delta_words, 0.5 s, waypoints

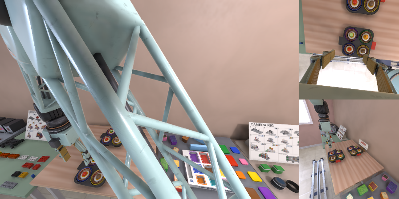R -414 558 366, 0 100 0, 99 0 -15, 122. Base. Camera 1597, 0 44 90, 100 0 0

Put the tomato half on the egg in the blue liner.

R up 5 away 1 tipaway 0 open 8 B500500500
